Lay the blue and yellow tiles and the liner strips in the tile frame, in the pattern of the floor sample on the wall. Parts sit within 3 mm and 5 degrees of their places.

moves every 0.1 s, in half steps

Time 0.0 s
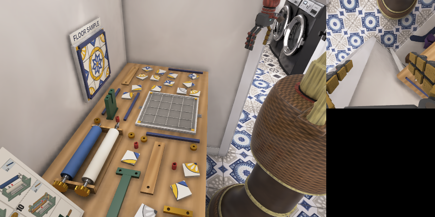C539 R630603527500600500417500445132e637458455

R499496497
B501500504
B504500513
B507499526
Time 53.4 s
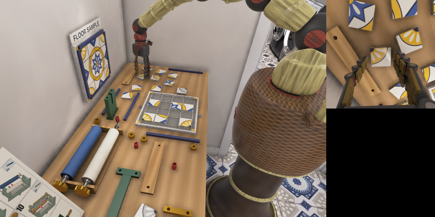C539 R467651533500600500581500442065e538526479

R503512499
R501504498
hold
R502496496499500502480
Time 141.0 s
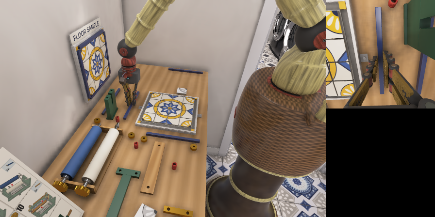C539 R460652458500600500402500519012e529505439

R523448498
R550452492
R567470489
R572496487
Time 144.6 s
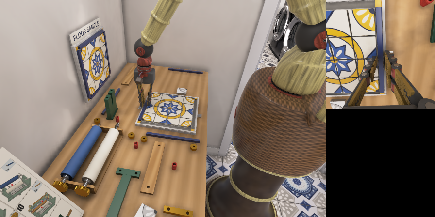C539 R477650455500600500402500518020e536496438

hold
hold
R503492499
R502480501499500502504
R492462503
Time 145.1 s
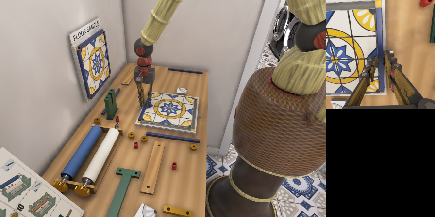C539 R477649455500600500402500518021e537495438

R482448505500500500500
R465432508
R449422509
R435420512
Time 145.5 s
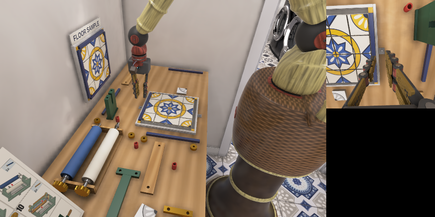C539 R470636456500600500402500518024e539489437

R431424512
R423430513500502500500
R418438515
R411458516
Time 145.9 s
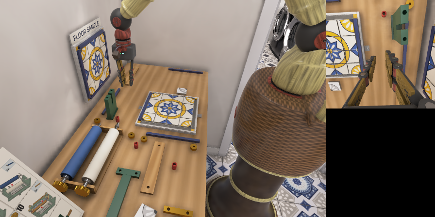C539 R454622458500600500402500519024e536490436

R408480517
R415518516
R430552514
R454582509
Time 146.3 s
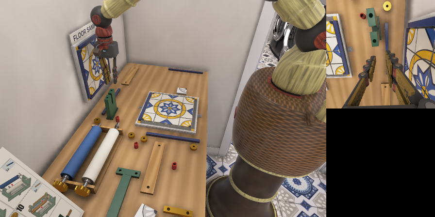C539 R435625461501600500402501519024e525506438

R471594506
R488592503
R496582503
R504560502
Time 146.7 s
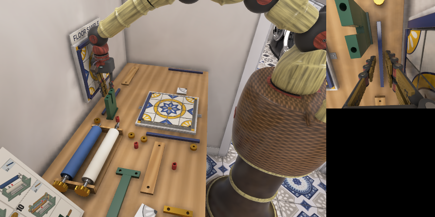C539 R430642462501600500402501519024e519522439

R504538502
R504516502
hold
hold
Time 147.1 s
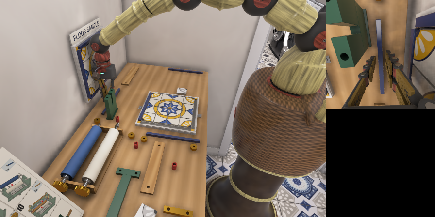C539 R430650462500600500402500519024e519526440

hold
hold
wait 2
R503494499
hold
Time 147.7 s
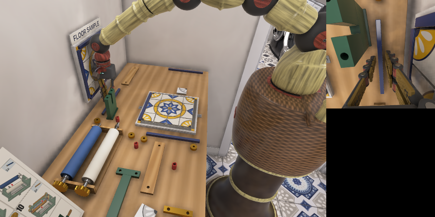C539 R430650462500600500402500519024e519526440

hold
hold
R508502517
R509508533
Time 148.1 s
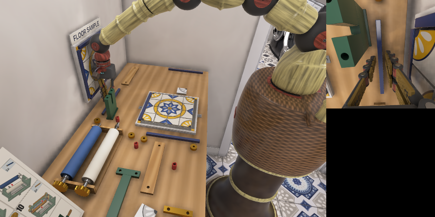C539 R431650463500600500402500519025e519526440

R510512531
R507512519
R506512505500498500500
R504510500
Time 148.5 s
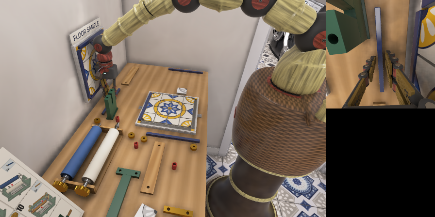C539 R431653468500600500402500519024e519529443

R503504499
hold
hold
R504496502499500502482
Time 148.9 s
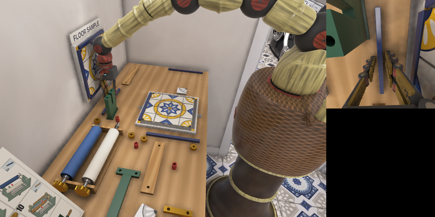C539 R431654467500600500402500518024e519530443

hold
hold
hold
hold
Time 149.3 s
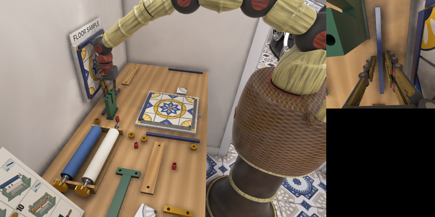C539 R431654467500600500402500518022e519530443

hold
hold
hold
hold
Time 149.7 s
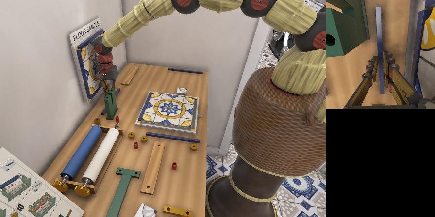C539 R431654467500600500402500518013e519530443

hold
R504490502
R504480502
R504462502
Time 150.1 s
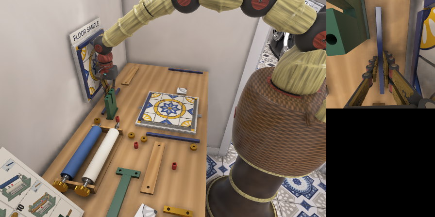C539 R431653468500600500402500518012e519529443

R504446500
R503426499
R502406501
R502390501
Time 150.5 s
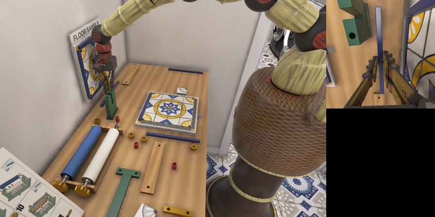C539 R431642467499600500402499518012e521518442

R504384502
R519396498
R546420491
R578454484
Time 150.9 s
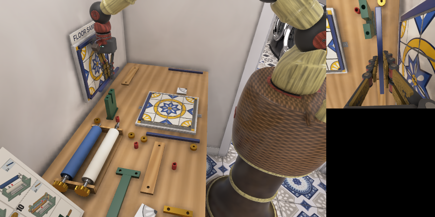C539 R435619466499600500402499518012e528502440

R598482479
R610504476
R610514476
R608518476
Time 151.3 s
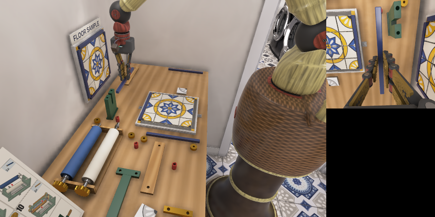C539 R457619462499600500402499518012e539486438

R608520476
R608520476
R608520476
R608522476
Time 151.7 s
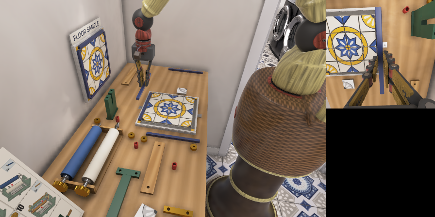C539 R479624456499600500402499518012e549478436

R608526477
R608526477
R606528477
R606528477
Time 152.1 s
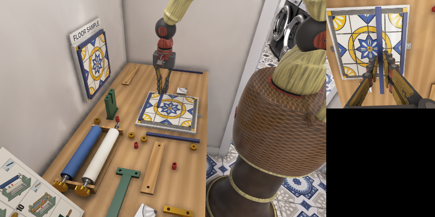C539 R501630451499600500402499518012e557473434

R606530477
R606532477
R605536478
R598536479501500498500
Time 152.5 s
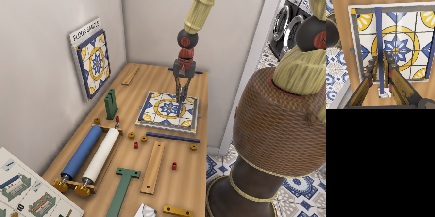C539 R520637447499600500402499518012e562472434

R589538480
R569534484
R544528490
R521516497
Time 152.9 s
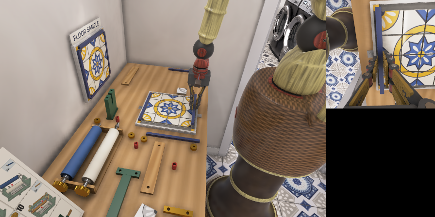C539 R537646443500600500402500518012e562475434

R509506500
hold
hold
R504506502
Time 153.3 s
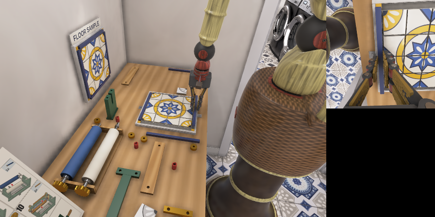C539 R538647443500600500402500518012e561476435

R505518503
R504518502500502500500
R502510501
R502502501
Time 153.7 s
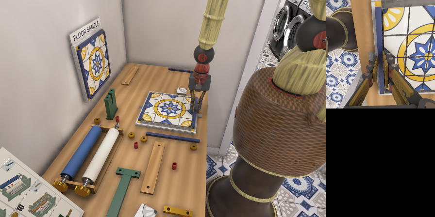C539 R538650443500600500402500519012e559479436

Re482500511
hold
Re487500509
hold
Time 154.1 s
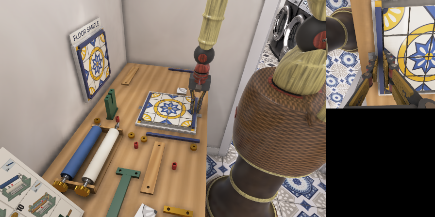C539 R538651443500600500402500519012e557479436

hold
R502496501499500502510
R502496501499500502508
R504498502500500500500
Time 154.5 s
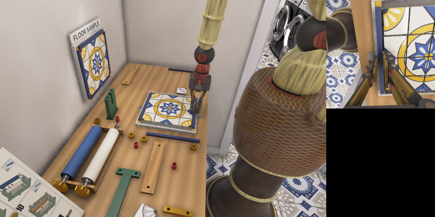C539 R538651443500600500402500519012e557479437

hold
hold
hold
hold
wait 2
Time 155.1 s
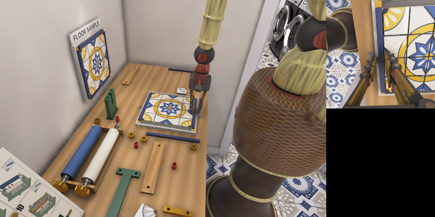C539 R539651443500600500402500519021e557479437

R502488501
R502480505500498500504
R502472523500490500500
R506472545500482500500
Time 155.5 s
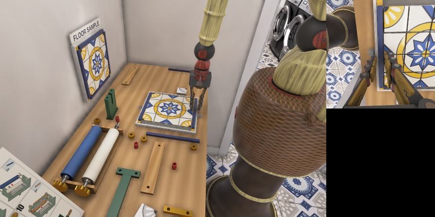C539 R539647446500600500401500515021e559477437

R505474575500472500500
R507480598500462500500
R508484612500456500500
R508488614500454500500
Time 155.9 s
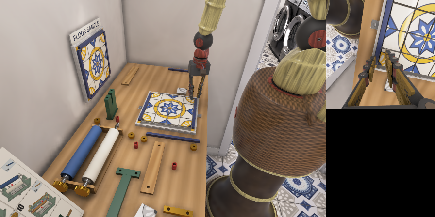C539 R540643467499600500401499487025e565474448

R506492615500454500500
R506494615501454498500
R506496615503454499500
R506496615502454501500
